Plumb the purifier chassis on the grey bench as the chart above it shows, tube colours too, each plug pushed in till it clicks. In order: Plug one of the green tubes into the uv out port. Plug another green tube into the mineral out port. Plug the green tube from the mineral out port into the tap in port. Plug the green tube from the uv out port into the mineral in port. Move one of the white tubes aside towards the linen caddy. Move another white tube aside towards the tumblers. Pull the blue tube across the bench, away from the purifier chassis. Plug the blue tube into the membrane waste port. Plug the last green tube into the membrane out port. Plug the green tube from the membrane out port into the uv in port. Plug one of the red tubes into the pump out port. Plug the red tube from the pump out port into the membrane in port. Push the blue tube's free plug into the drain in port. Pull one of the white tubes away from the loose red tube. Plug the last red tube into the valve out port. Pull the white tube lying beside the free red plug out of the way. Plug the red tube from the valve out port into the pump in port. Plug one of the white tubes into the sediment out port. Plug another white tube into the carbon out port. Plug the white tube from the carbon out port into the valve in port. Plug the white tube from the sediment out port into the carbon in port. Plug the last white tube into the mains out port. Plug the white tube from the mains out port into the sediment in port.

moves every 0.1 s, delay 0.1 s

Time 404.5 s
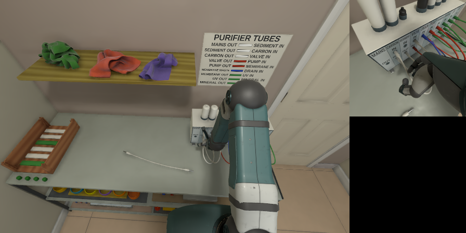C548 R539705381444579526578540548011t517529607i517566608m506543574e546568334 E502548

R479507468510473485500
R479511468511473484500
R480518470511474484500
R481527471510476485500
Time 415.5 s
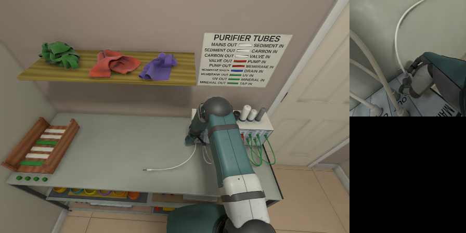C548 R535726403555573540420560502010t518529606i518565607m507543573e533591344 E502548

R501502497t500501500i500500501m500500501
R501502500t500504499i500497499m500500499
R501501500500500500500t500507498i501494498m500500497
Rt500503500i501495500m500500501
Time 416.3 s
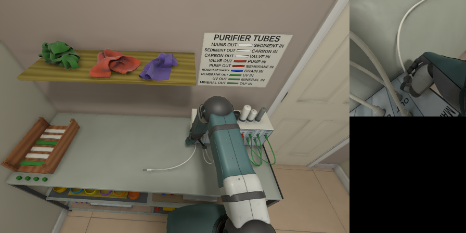C548 R535726401555571543420560504001t518535606i518559608m507543574e533590344 E502548

Rt500503500i501495500
Rt500503500i500500499
Rt500504498i501495497m500500499
Rt502513492i503486491m500500497
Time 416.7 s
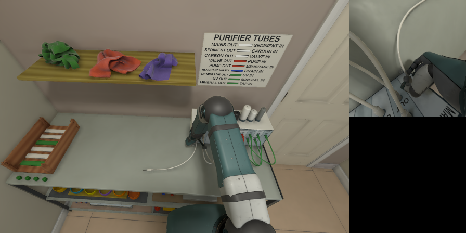C548 R535726401555571543420560504000t518536607i519556608m507543574e533590344 E502548

Rt503520486i505479485
Rt503521486i505479485m500500497
Rm500500497
R501501499m500500497
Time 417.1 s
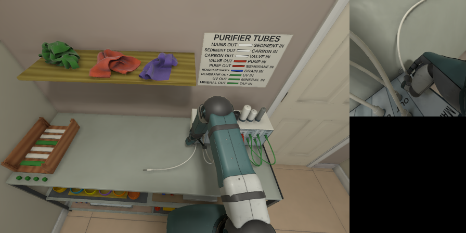C548 R535726401555571543420560504000t518538605i519554607m507543571e533590344 E502548

Rm500500497
R500500501m500500497
R500499502
R500499505m500500497
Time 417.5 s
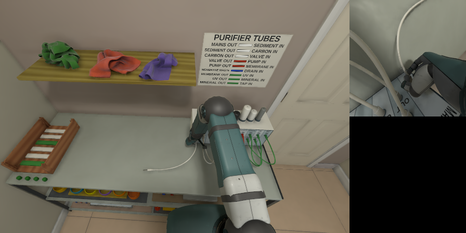C548 R536726402555572543420560504000t518538605i519554607m507543567e533591344 E502548

R500499508
R500499509
R501499510m500501498
R501499512501500500500
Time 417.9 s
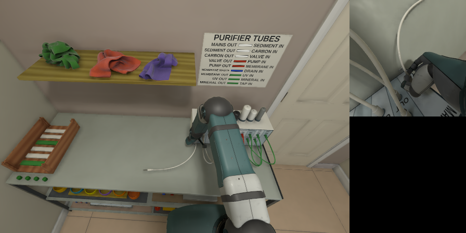C548 R536727403555572543420560504000t519538605i519554607m507544565e533591344 E502548

R501498514
R500499512
R500499510
hold
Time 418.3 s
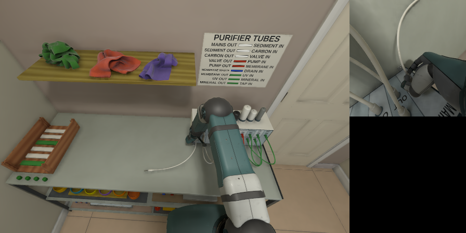C548 R536726406555571543420560504000t519538605i519554607m507544563e534592345 E502548

hold
R500499505i504480487
R500499501t501514492i503487492m500500502
R500499501t500502499i500500498m499500506
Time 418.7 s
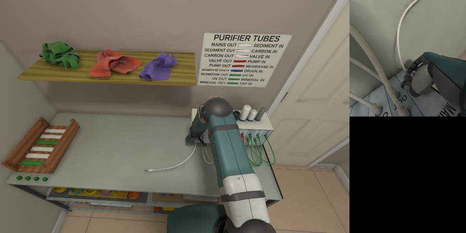C548 R536726405555571543420560504000t519538605i519554607m507544563e533592345 E502548

R499498500500500500500t499492502i499510501m499501508
R495490496500499500500t499491502i499511501m499499509
R488483490500500501500t499490502i499511501m500499506
R479481483502507505500t499496500i499504500
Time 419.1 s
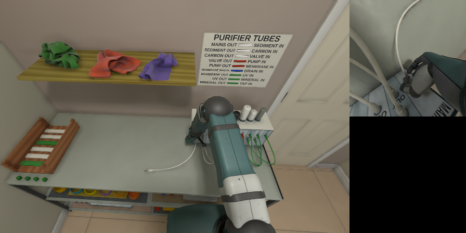C548 R534724404555571544420560503008t518531607i518563608m506544573e533590343 E502548

R473485478504516510500
R469495475504523514500
R467505474504526517500t500501500i500499500
R466511474504526519500
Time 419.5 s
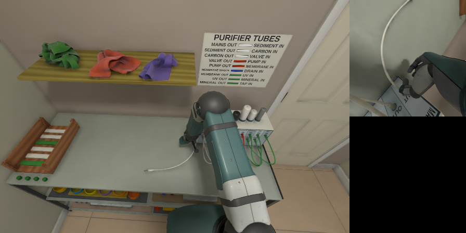C548 R523720394553578534415546527011t517528606i517566608m506543574e527582340 E502548

R466512474504526520500
R466512474503525521500
R466511474502525522500
R466511473501524523500
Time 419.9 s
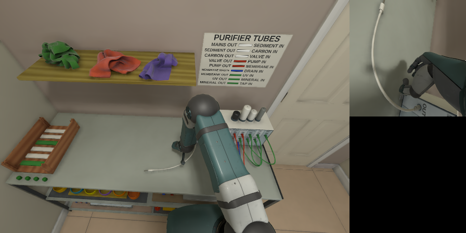C548 R509725383538590521422519559010t517529607i517566608m506543574e520584339 E502548

R466512473500523524500
R466512474500522525500
R467513473499521525500
R467512473497520526500
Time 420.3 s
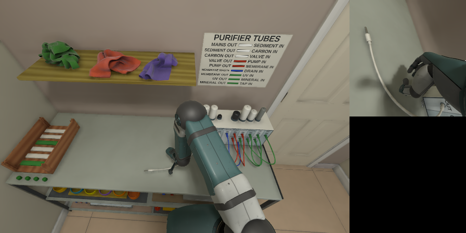C548 R494730372511599513443495582010t517529607i517566608m506543574e511590338 E502548

R467512473496519527500
R466512474495518528500
R467513474494516527500
R470512476494514525500
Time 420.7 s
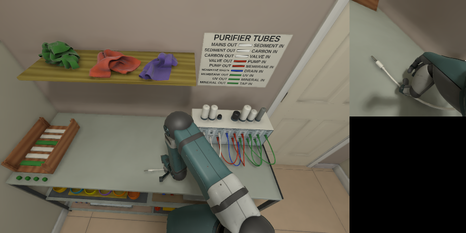C548 R479735361475597509472484595010t517529607i517566608m506543574e502600336 E502548

R475510479494511523500
R481507484495508518500
R486505489496505512500
R492502494498503507500
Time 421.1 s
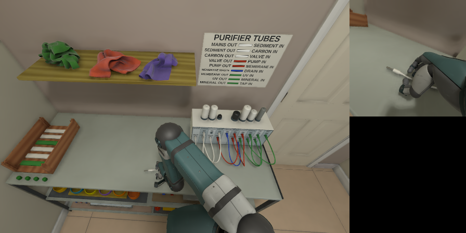C548 R469739353450586507490486599010t517529607i517566608m506543574e494611332 E502548

R497501497
hold
hold
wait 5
R493504508497500498500
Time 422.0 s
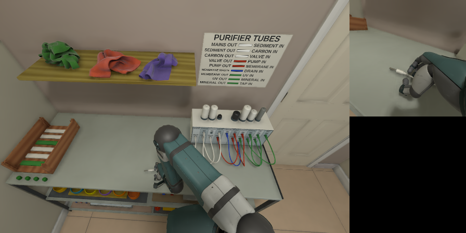C548 R467739352447584507492487599010t517529607i517566608m506543574e492613331 E502548

R486508515494500496500
R483511518493499495500
R485513516494499495500
R491513510
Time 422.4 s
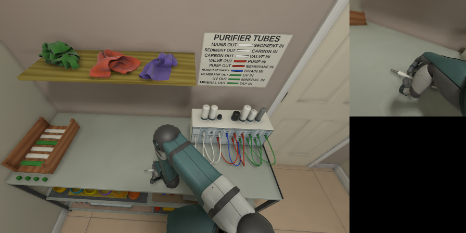C548 R462742356450587501492494599010t517529607i517566608m506543574e492612331 E502548

R496511505498500499500t500504500i500495500
R499508502
R501505500
Ri501495500
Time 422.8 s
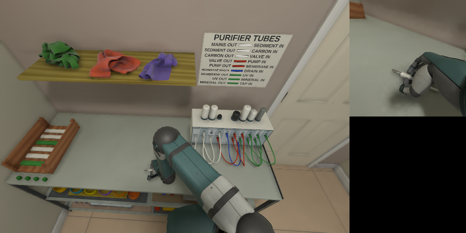C548 R460746359452588498491498600006t518531606i518562608m506543574e491614331 E502548

Rt499502500i500495500
Ri501495500
Rt499502499i500497498
Rt500510495i502490494m500500498
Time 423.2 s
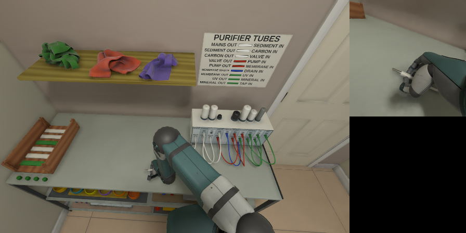C548 R460747359453588498491498600003t519533606i518558608m506543574e491614331 E502548

Rt501518490i503483489m500500497
R500501500t501520489i504482488m500500497
R501490500t502520489i504481488m500500497
R504477501499502501500t502521488m500500497
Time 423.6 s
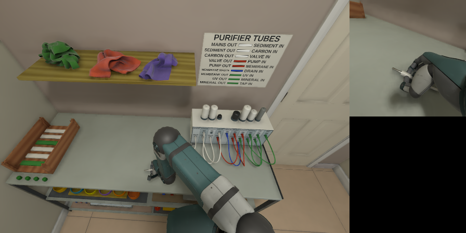C548 R460747359453588498491498600000t519535605i519557607m506543571e492615331 E502548

R518469505495509502500t502517491i503483490m500500497
R533467510490516504500t501514493i503487492m500500497
R542469513488522506500t501509496i502490495m500500497
R546472514487524506500t501511494i502489493m500500497
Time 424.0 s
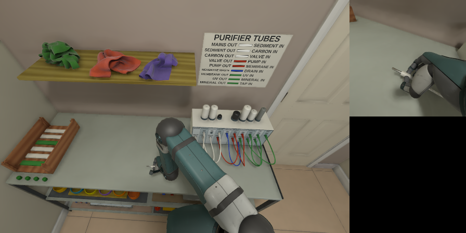C548 R467735362450586497503505600000t518535606i519557607m506543568e496602333 E502548

R547474515487525506500t502514493i503487492m500500497
R548474515488526506500t502516491i503485490
R548475515488526506500t502518489i504483489m500501498
R548476515488526506500t502520488i504481487
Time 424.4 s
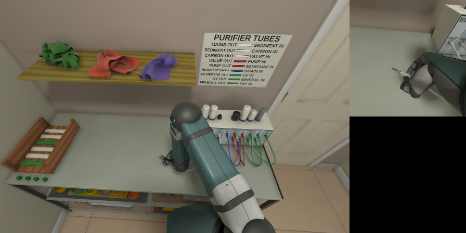C548 R485724367441581502536524590000t518535606i519557607m506543564e509588336 E502548

R548476515489527507500t503521487i505480486m500501499
R548476515490527507500
R548478516490527506500
R549479516490527506500
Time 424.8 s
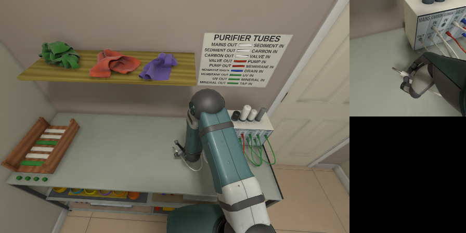C548 R504714374436576513563542565001t518535606i519556607m506545563e523576336 E502548

R549482516490527506500
R549484515491528506500
R550488516491528507500
R551493516491529506500
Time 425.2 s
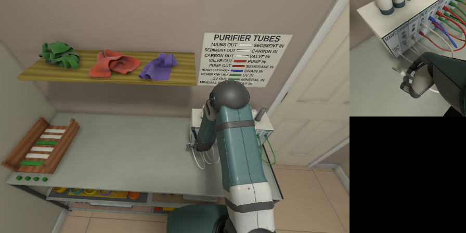C548 R524706381437572528578556529001t519535606i519556607m506545563e536567333 E502548

R550499516491528506500
R549505516492527506500
R541517516494522504500
R532525516496515503500
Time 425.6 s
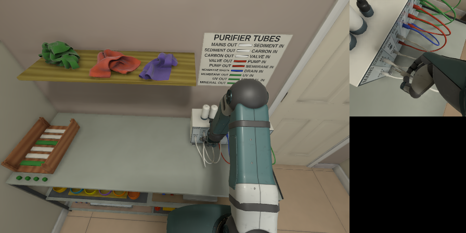C548 R544705388445571544576564489001t519535606i519556607m506545563e547567333 E502548

R522521516498509501500
R515511515
R509504510500501500500
R504501505t502518490i504484489m500501499
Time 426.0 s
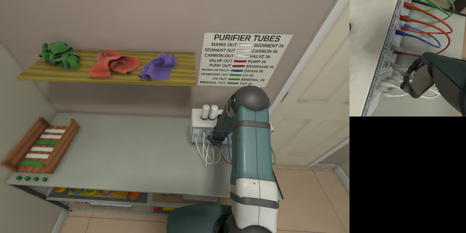C548 R554713395450572549571566475001t519535606i519556607m506545563e553576338 E502548

Rt501515492i503485491m500501498
Rt500511495i502489494
hold
Ri502489494m500500501
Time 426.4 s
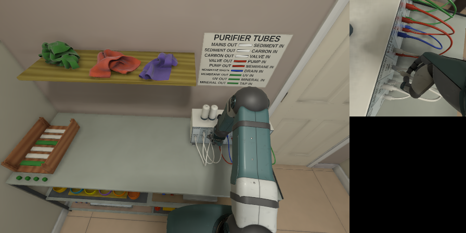C548 R555713396451572549571566475001t518535606i519557608m506546561e553577338 E502548

hold
hold
R502501502500501500500
R503502504
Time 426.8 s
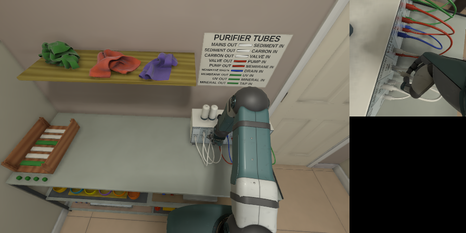C548 R555713396451572549571566475001t518534606i518557608m506546562e553577338 E502548

R503501504
Rt502513493i503487492
R501500503t502516492i503485491
R500500505t502518490i504483489
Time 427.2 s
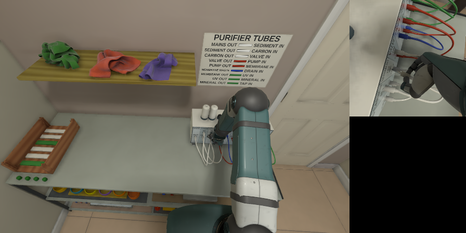C548 R556713397451572549571566474001t518534606i518557608m506546562e554578338 E502548

R501501506t501516492i503485491
R502501506t502518490i504483489
Rt503520488i504481487
Rt504522486i505480485
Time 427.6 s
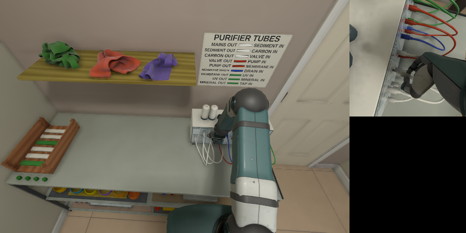C548 R556713400451572549571566474001t517535606i519556608m506546562e554579339 E502548

Rt504523485i505479485
hold
hold
hold
R503501504502492497500
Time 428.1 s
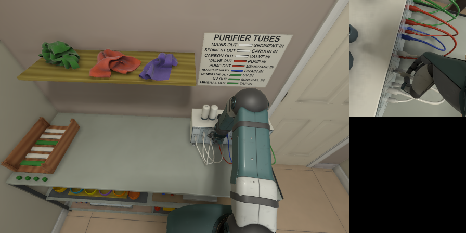C548 R557713400451572549571566474001t517535606i519556608m506546562e554579339 E502548

R506502507503487496500
R507501511499494498500
R504500514493504502500
R501500514493506503500
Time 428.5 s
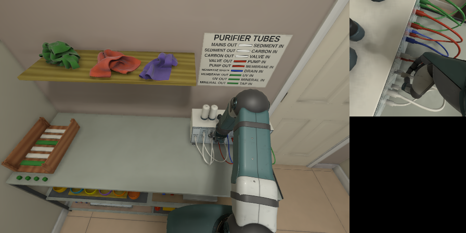C548 R559714402449573545574564480001t515535606i519556608m506546562e556580340 E502548

R500500512
hold
hold
R500500508500498500500
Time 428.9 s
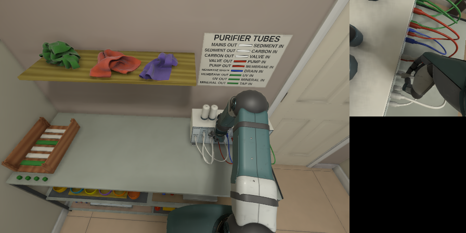C548 R559714403450574545571564472001t513535606i519556608m506546562e556581341 E502548

hold
hold
R499501505i505479485
R499501502t506517490i503485490m500499503
R499501501t505505497i501498497m500498507
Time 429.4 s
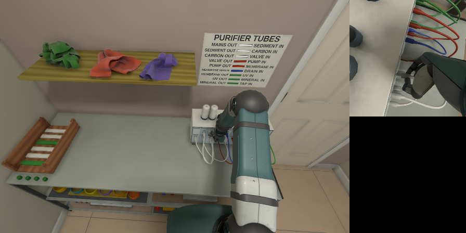C548 R559714403450574545571564472001t513535607i519556608m506546562e556581340 E502548

Rt504496499i499508499m500497509
R500499503t504494500i499510500m500498506
R500498502500498500500t503494500i498510501m500500502
R500499494504499499500t502495500i499508501m500500502
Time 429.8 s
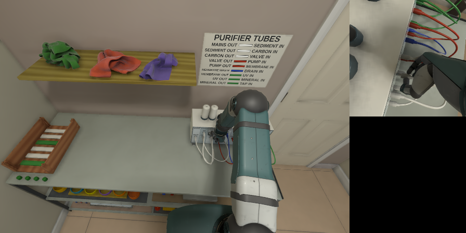C548 R559713402450574545572564473007t517530606i518562607m506542571e556581340 E502548

R499500487507500499500t500501500i499505501m500500502
R498501488m500501503
R496502494502500500500t499505500i500497501
Rt500505500i501495500
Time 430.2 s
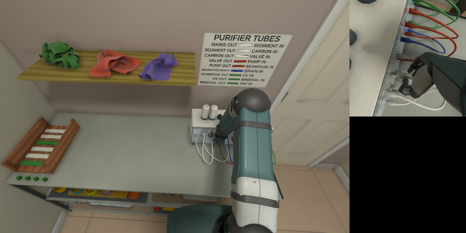C548 R558714399451572549572565477010t518529607i517566608m506543573e555579339 E502548

Ri501495500m500500501
Ri501494500
Ri501495500
Rt500496500i501494500
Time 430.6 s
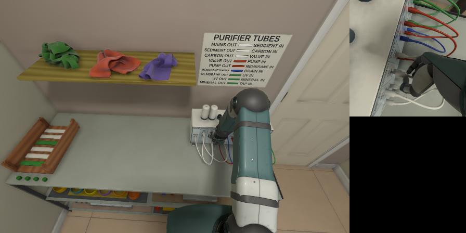C548 R558714399451571550572565477003t518533607i518560608m506543574e555579339 E502548

Ri501494499
Ri500494499
Ri500495499
Rt500502499i500498499
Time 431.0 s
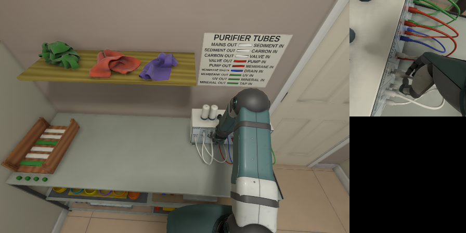C548 R558714399451571550572565477004t518529607i519553608m506543574e555579339 E502548

Rt501511496i502492495m500500498
Rt502518491i503486489m500500497
Rt503524486i504480484m500500497
Ri503480485m500500497
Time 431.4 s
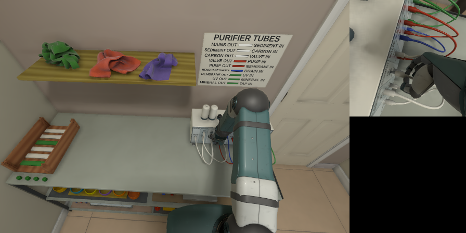C548 R558714398451572550572565477000t517534606i521551607m506543572e555579339 E502548

Rt503521487m500500497
Rm500500497
Rt504521486m500500497
Rm500500497
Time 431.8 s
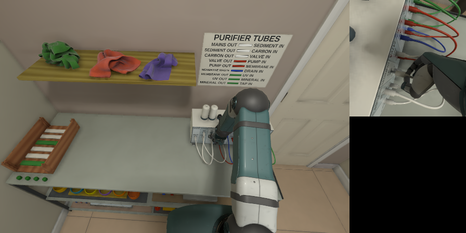C548 R558714399451572550572565477000t517536606i519551607m507544569e555579339 E502548

hold
R500499504t504522486i505479484m500500497
R501499506
R501499509
